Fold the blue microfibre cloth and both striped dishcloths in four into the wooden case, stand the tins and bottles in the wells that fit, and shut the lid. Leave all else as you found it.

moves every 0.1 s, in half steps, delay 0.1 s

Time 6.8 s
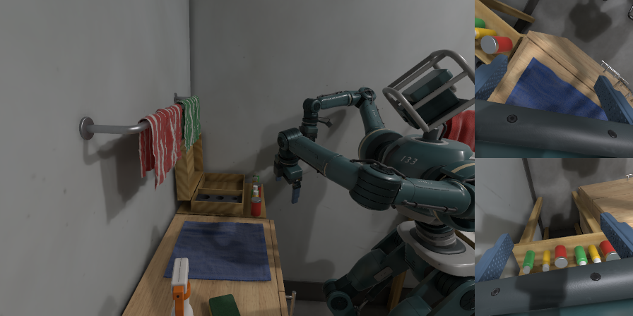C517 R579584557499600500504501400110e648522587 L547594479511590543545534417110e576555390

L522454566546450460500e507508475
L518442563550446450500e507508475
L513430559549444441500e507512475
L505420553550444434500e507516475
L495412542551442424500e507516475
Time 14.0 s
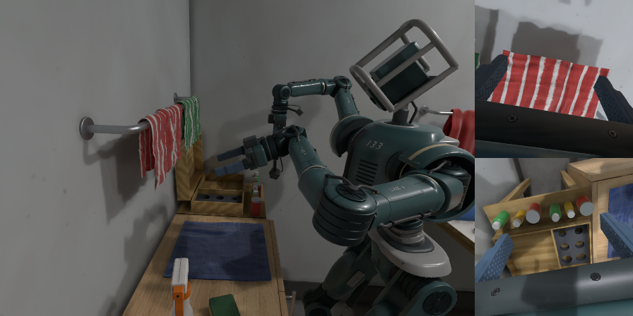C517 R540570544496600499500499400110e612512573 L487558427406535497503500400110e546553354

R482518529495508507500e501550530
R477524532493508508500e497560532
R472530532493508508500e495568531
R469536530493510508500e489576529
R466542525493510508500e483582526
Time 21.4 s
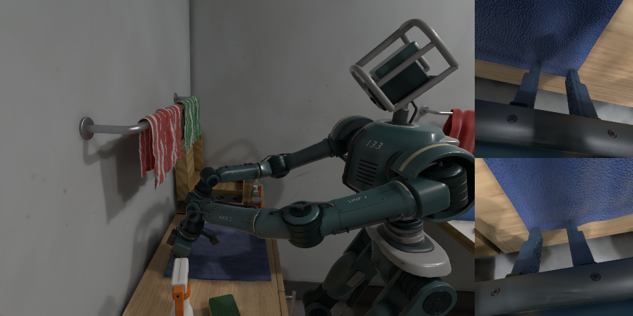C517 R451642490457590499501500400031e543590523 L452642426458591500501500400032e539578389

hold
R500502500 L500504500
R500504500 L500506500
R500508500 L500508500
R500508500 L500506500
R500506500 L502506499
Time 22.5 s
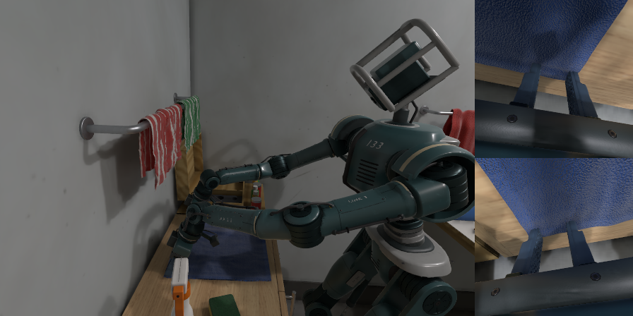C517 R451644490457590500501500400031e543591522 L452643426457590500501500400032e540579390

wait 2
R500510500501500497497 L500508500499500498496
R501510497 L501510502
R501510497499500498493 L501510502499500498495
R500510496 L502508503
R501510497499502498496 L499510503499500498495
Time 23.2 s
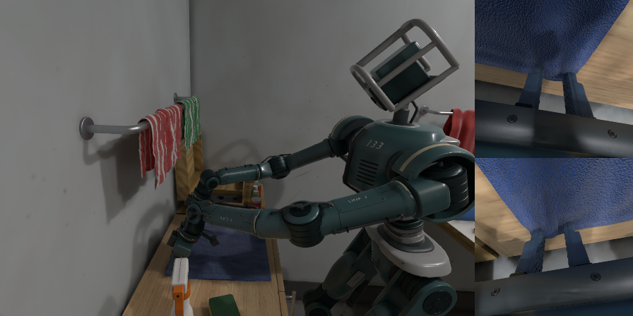C517 R451644489457590499501500400024e543591521 L452643426457590499501500400025e540579390

R500510496 L500510504
R500510496500500500496 L501508502500500500496
R501510495 L500510504
R501510497501500497495 L499510503499500498496
R500510496 L500510504
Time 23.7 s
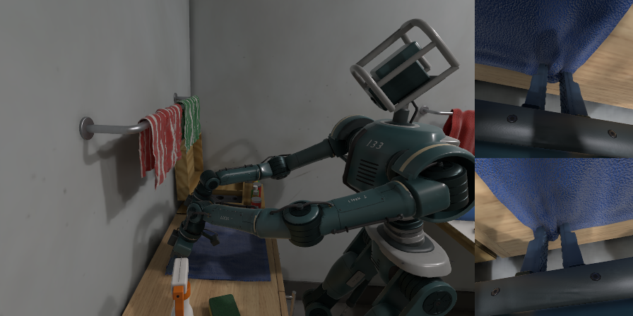C517 R451644488456590499501500400013e543591520 L452643427457590499501500400014e539579392

R501510497499500498497 L501510502499500498496
R501510497 L500508504
R501510497502500499497 L499510503502500499497
R500510496 L499510503
R500510496 L501508502
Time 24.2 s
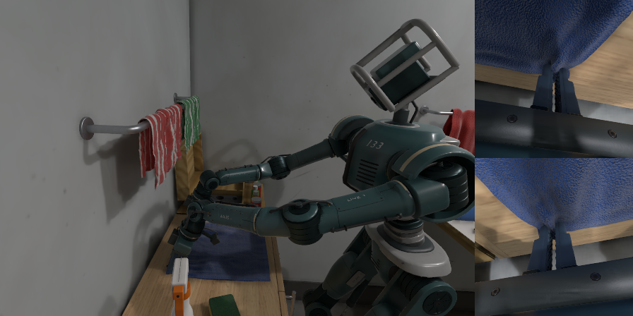C517 R451644487457590500501500400006e542591520 L452643428457590500500500400005e539579392

R500510496499500498500
L499510503499500498500
R501510497499500498490
hold
hold
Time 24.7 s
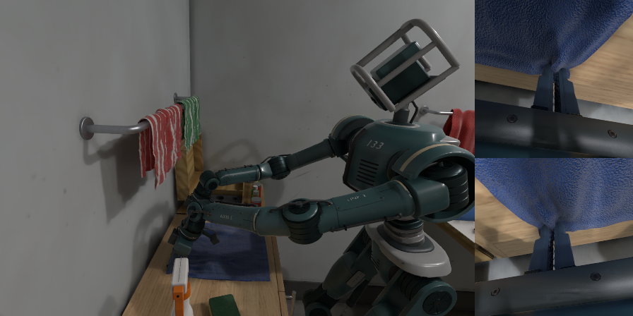C517 R451644487457590500500500400004e542591519 L452643428457590499501500400005e539579393

hold
hold
R502500499500500500500 L501500502501500502500
R503490498499500503500 L501490502
R503480498500500504500 L503478501500500504500
R504472500500500504500 L505468501500500507500
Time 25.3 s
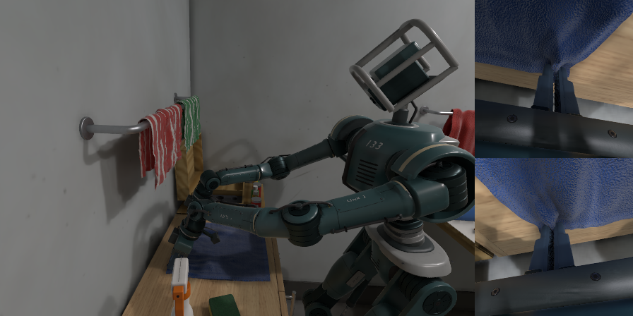C517 R452642487455589500500500400003e543591521 L452641429456590500501500400005e539578389

R507468500499498505500 L507468500500500507500
R510466501500498507500 L507466500500500507500
R513466502500500507500 L510464501500500507500
R514464501500500507500 L513464499501500509500
R521462500500500507500 L519462501501500509500
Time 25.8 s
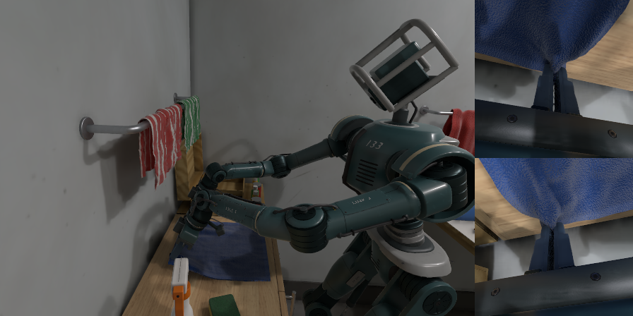C517 R454632487450586499501499400003e545592528 L455631429449586499501500400005e540576380

R525462499501500509500 L523462500501500509500
R528464500501500509500 L528462500501500509500
R533466502501500509500 L532464500501500509500e506486462
R538466501501500509500 L535466501501500509500
R539468500501500509500 L538468501501500509500
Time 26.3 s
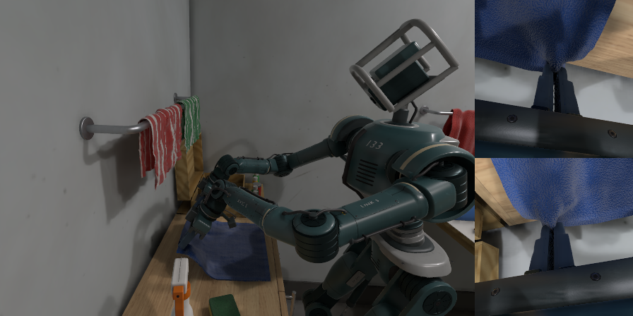C517 R463622487442582499501500400003e549594536 L463621429442581500501500400004e542573370

R542472501499500510500 L542472501501500509500
R545474502499500510500 L545474502501500509500
R548478500501500509500e518502531 L548478502501500509500
R548480500501500509500 L548480502499500510500
R549484501500500507500 L548486500498498508500
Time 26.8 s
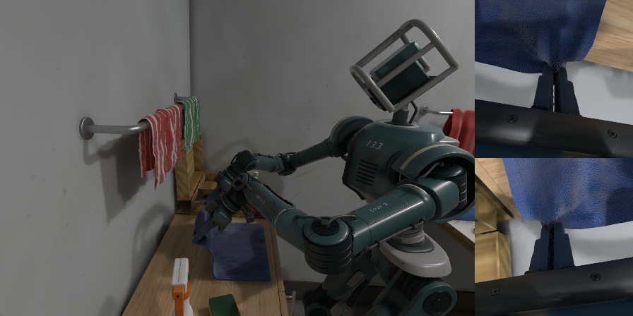C517 R475615487435576499501500400003e555595544 L476614429435576500501500400004e545574361

R549490501500500507500 L549490501500498507500e510498481
R548494500501500509500 L549494501501500509500e510498481
R548498500501500509500 L547496501501500509500
R547500501500500507500 L545500502500500507500
R544500500500500507500 L545498502500500507500
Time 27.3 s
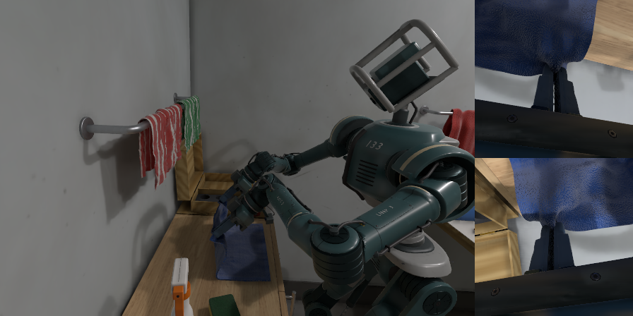C517 R489613487429570499501500400003e562598550 L489612429429570499501500400004e547574357

R542500501500500507500 L542500501500500507500
R539502500500500507500 L539502500500500507500
R535506501500500507500 L535506501500500507500
R532508500501500506500 L533508502500500507500
R531508501500500504500 L531510501
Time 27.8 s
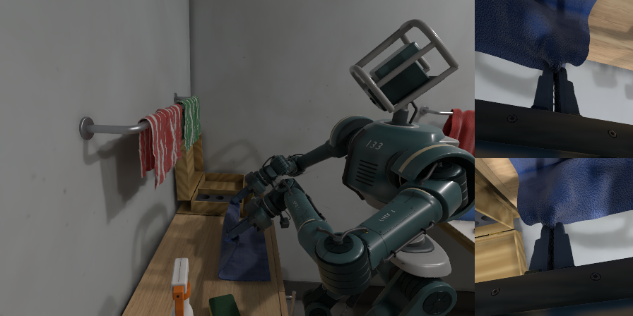C517 R499614487424565499501500400003e568600554 L500613429424565499501500400004e550578355

R528510500500500504500 L526510501500500504500e503504498
R523510500500500504500 L523510500500500504500
R521508500500500504500 L519508501500500504500
R512504500 L512506500
hold
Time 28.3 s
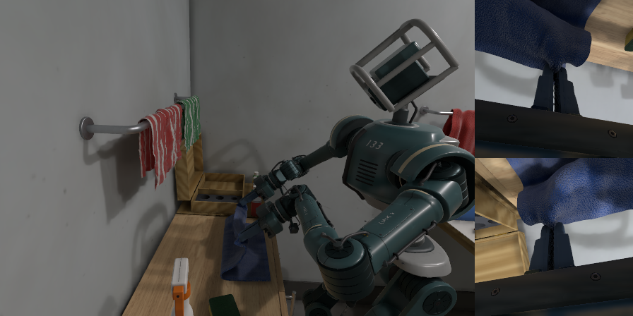C517 R505616487422562499501500400003e572602556 L506615429422562499501500400004e551580355

L500500500
hold
R500500500
hold
hold
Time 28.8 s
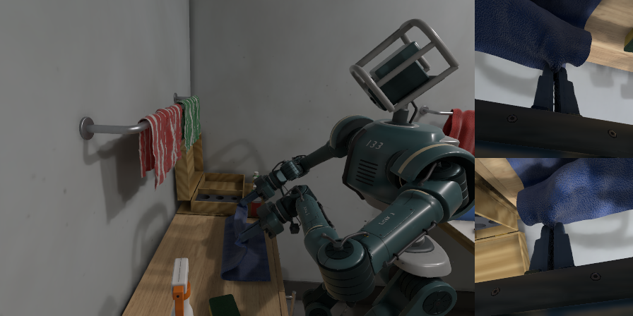C517 R505616487422562499501500400003e572602556 L506616429422562499501500400004e551580355

hold
R507504500499500505500 L507504500499500505500
R516508500499500510500 L516508500499500510500
R523512500501500513500e521504513 L523512500501500513500
R526514501500500516500 L526512497500500516500
R529516502498500517500 L529516497498500517500
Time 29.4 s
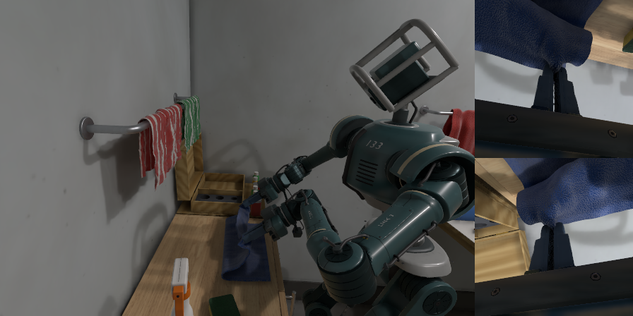C517 R509618487417556499501500400003e577603558 L509617429417556499501500400004e552583355

R529520502499502519500 L530520499499500519500
R529522502500502521500 L528524500499500522500
R529526502499500522500 L529526497500500523500e509526508
R526528501500500523500 L528528500500500523500
R524530502500500523500 L526528501500502523500
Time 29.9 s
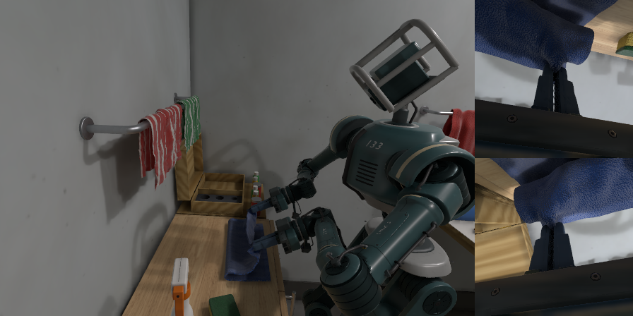C517 R517624488408539499501500400003e588607560 L517623428408539499501500400004e555591357

R523530500499500522500 L523530500500500521500
R521530500500500521500 L521530500499500519500
R516528500499500519500 L518530499499500519500e521534509
R513526499500500516500 L516528500500502516500e528536505
R512524500499500514500 L512524500499500514500e526532501
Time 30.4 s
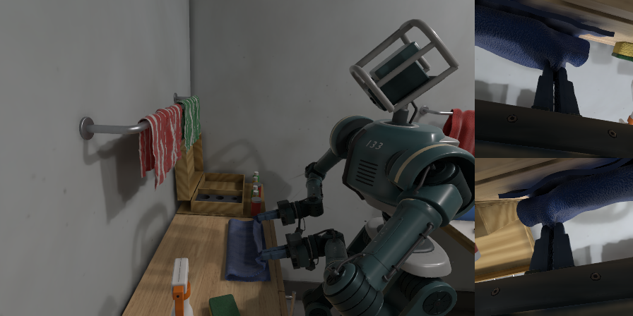C517 R522632488402521499501500400003e595610560 L522632428402521499501500400004e561600359

R508520502500500512500 L509520499500500512500e523526503
L504512500e514514501
R500502500
hold
hold
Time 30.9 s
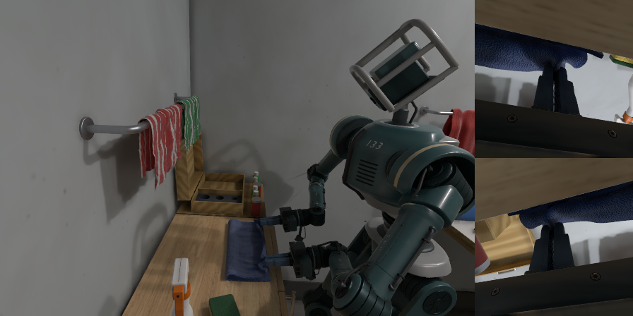C517 R524636488401514499501500400003e596611559 L524635428401514499501500400004e564604359

R500500500
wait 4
R496490500 L497490499
R491480501 L492480498e504498491
R488478503501500497500 L487478498499500498500e508498486
R486482504 L487482498500500496500e506498487
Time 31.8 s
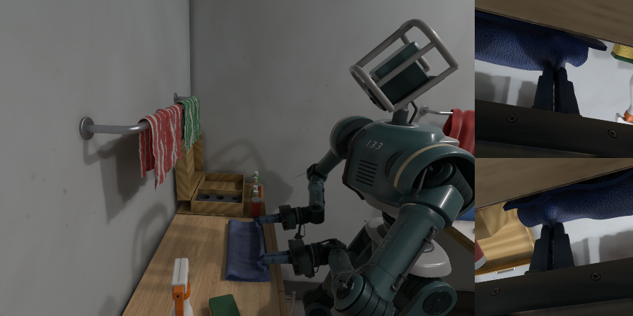C517 R522632488401515499501500400003e595610560 L522632428401515499501500400004e565603357

R483488503501502497500 L485488497
R482496501 L485494497501500497500
R484506500499500498500e487498498 L486506499499500498500
R488516500e489498497 L487516501
R491522501 L489522502
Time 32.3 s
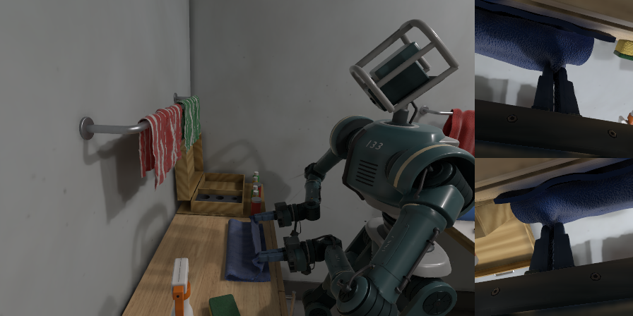C517 R518633488401517500500500400003e593610559 L518632428401517499501499400004e564602356

R493522500 L493522500
R496514498 L496514498
hold
R500500500 L500500500
hold
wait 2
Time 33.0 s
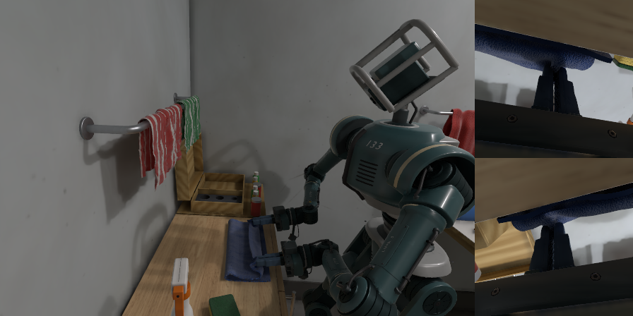C517 R517636488401517500500500400003e593610558 L517635428401517499501500400004e565603357

R500492500502500499500 L500492500
R500484500501500497500 L500484500501500497500
R498480501 L498480501500500496500
R497478499501500497500 L497478502500500496500
R496476500501500495500 L496476500500500496500
